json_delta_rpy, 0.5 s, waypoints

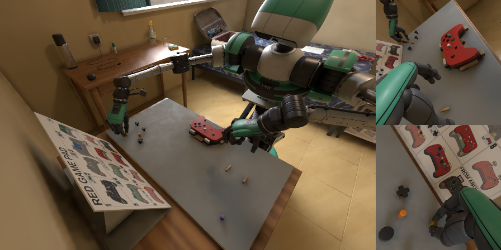R 717 -372 37, 0 0 -100, 88 48 0, 0, tips 15 34 124, 17 56 126, 6 44 71, -10 40 63, -21 39 57. L 503 73 116, 0 0 -100, -16 99 0, 78, tips 15 0 124, 24 -93 125, 6 -94 125, -10 -40 66, -21 -39 60. Base. Camera 913 213 564, -54 -52 -67, -68 73 -2

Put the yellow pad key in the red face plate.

{"right": {"position": {"x": -4.5, "y": 5.5, "z": 46.5}, "rotation": {"roll": 0.0, "pitch": 0.0, "yaw": -4.0}, "thumb": {"thumb_x": 1.0, "thumb_y": 11.0, "thumb_z": -3.0}, "index": {"index_x": 1.6, "index_y": -11.2, "index_z": -4.0}, "middle": {"middle_x": 0.0, "middle_y": 0.1, "middle_z": -5.0}, "ring": {"ring_x": 0.1, "ring_y": 1.0, "ring_z": -4.8}, "little": {"little_x": 0.3, "little_y": 0.8, "little_z": -3.9}}, "left": {"position": {"x": -0.1, "y": 0.1, "z": 0.2}, "grip": 0.82, "middle": {"middle_x": -0.2, "middle_y": 0.5, "middle_z": 0.0}, "little": {"little_x": 0.3, "little_y": 0.0, "little_z": 0.1}}}
